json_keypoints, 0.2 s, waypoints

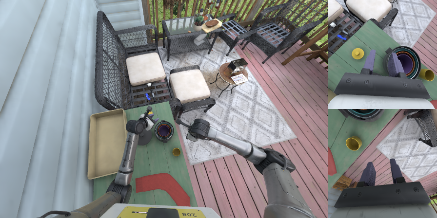R 358 -156 198, 6 3 -100, 95 -32 4, 39. L 458 77 169, 53 -51 -68, -69 -73 0, 35. Base. Camera 219 2 874, 40 1 -92, 4 -100 0
{"right": {"points": [350.6, -159.4, 317.7, 329.8, -146.2, 196.7, 385.3, -164.9, 199.3]}, "left": {"points": [393.6, 137.6, 250.3, 439.0, 57.1, 169.1, 476.5, 96.9, 169.1]}, "base": [0.0, 0.0, 0.000]}

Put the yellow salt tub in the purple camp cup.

{"right": {"points": [316.9, -132.0, 289.5, 309.5, -126.1, 169.3, 331.3, -133.8, 169.8]}, "left": {"points": [422.8, 177.5, 258.4, 470.7, 96.7, 178.7, 507.6, 137.2, 178.7]}, "base": [-0.2, 0.0, 0.000]}
